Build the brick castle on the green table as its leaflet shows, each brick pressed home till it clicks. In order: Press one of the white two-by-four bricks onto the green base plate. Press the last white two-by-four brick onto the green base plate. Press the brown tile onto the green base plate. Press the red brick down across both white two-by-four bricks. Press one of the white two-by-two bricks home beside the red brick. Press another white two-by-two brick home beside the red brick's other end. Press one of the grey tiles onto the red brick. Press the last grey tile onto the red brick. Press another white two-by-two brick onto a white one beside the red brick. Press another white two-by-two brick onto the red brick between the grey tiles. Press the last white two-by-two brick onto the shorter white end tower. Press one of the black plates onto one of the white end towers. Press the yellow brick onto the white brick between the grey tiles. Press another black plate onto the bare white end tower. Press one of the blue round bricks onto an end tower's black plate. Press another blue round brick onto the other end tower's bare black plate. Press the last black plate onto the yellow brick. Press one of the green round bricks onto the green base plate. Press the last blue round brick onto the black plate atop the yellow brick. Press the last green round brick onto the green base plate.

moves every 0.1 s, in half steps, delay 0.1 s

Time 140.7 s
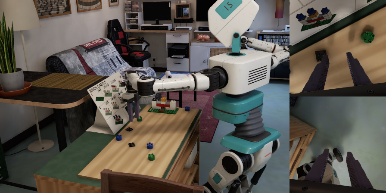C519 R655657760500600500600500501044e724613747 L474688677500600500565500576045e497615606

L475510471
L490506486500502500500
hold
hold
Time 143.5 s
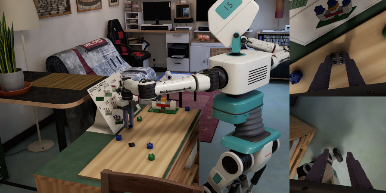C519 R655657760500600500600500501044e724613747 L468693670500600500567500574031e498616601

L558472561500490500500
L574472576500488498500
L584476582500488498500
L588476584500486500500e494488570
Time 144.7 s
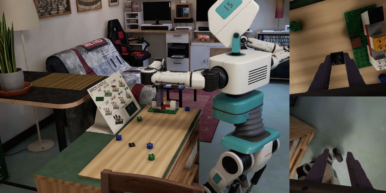C519 R655657760500600500600500501044e724613747 L519679720500600499543500590031e501613647

L576500576502488500500
L564502562502490500500
L541504539
L521504519502498500500
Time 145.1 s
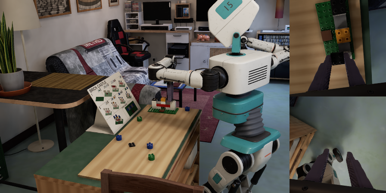C519 R655657760500600500600500501044e724613747 L536679736500600499535501594031e511613666

L506502508
L502502502
hold
L500500500
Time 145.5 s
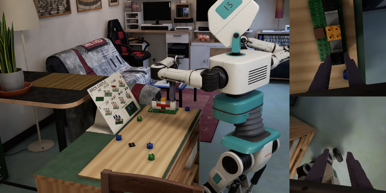C519 R655657760500600500600500501044e724613747 L538680739500600500534500594031e513613668

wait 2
L500502500
L500504500
L500506500
L500508500
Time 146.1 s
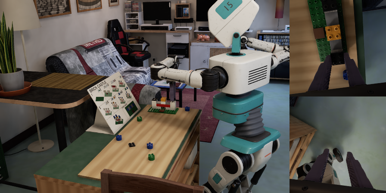C519 R655657760500600500600500501044e724613747 L538680739500600500534500594031e513613668

L500508500
L500508500
L500510498
L500514498
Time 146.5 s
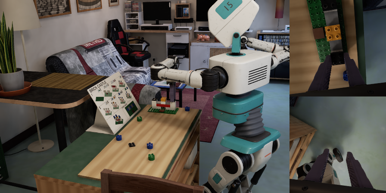C519 R655657760500600500600500501044e724613747 L538682739500600500534500594031e513614668

L500518500
L500520500
hold
hold
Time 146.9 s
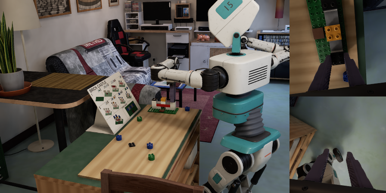C519 R655657760500600500600500501044e724613747 L538683739500600500534500594031e513614668

L500508498
L500502498e498492498
hold
hold
L500500500500500500513
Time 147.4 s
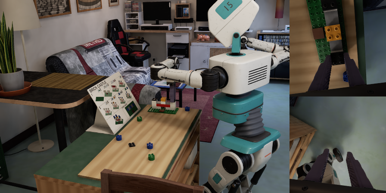C519 R655657760500600500600500501044e724613747 L538683739500600500534500594031e513613668

hold
hold
hold
hold
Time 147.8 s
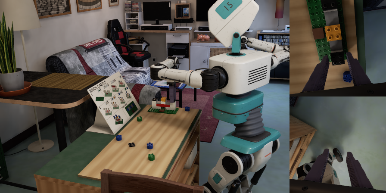C519 R655657760500600500600500501044e724613747 L538683739500600500534500594044e513613668

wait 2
L502490500
L504480498500502500500
L516478498500508500500
L530480497500516500500
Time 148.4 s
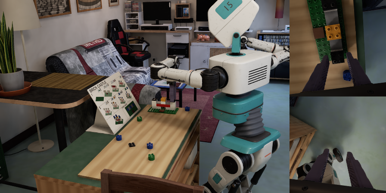C519 R655657760500600500600500501044e724613747 L539680739500600500534500594044e513612668

L548488495500526500500
L562502490500532500500
L568524490498534500500
L566542490498532500500
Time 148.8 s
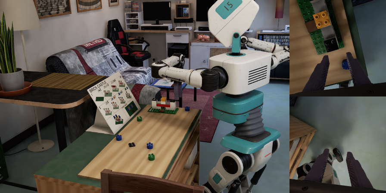C519 R655657760500600500600500501044e724613747 L549678737500600501551500586044e515611670

L552546493500526500500
L538544495500520498500
L520534497500512498500
L510522500
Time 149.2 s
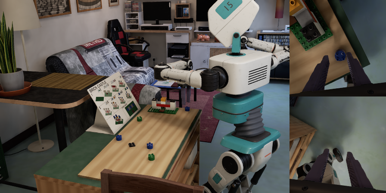C519 R655657760500600500600500501044e724613747 L560687736500600500567500574044e518616674

L504510500
hold
hold
hold
L500508500
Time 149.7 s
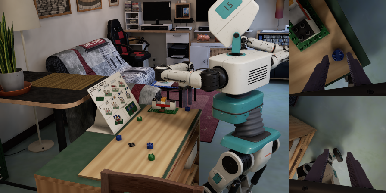C519 R655657760500600500600500501044e724613747 L562690736500600500569500573044e519617674

L500518502500502500500
L500526502
L500528502
L500522500
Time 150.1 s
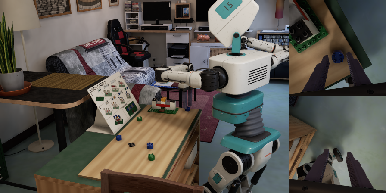C519 R655657760500600500600500501044e724613747 L562694736500600500569500572044e519619674

L500512500
L500504500
hold
hold
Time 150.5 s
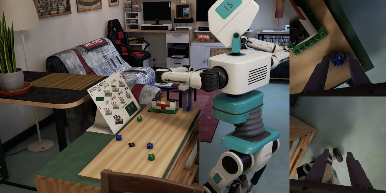C519 R655657760500600500600500501044e724613747 L562697736500600500569500572044e520621675

L500500500500500500460
L500500500500500500460
L500500500500500500460
hold
L500500500500500500469
hold
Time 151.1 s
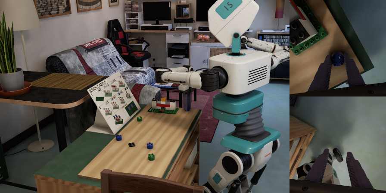C519 R655657760500600500600500501044e724613747 L562697736500600500569500572030e520621674

L500490500
L500474500
L500454500
L498438500
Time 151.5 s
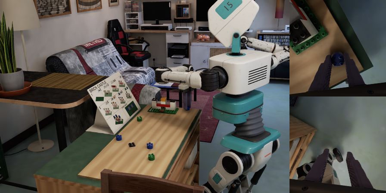C519 R655657760500600500600500501044e724613747 L562695736500600500569500572030e519620674

L486428504500496500500
L470426507500494500500
L446434513500488500500
L423450520498482500500
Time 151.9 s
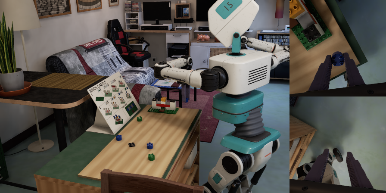C519 R655657760500600500600500501044e724613747 L559679737500600500567500574030e518612673

L405466525498478500500
L395478527500476502500
L393490527502476502500
L393500527502476502500
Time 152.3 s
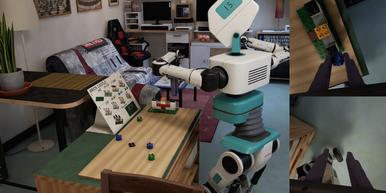C519 R655657760500600500600500501044e724613747 L539671742501600499555500584030e516608671

L397508527500476502500
L403514527500478502500
L423520522502482502500
L446522513502488502500
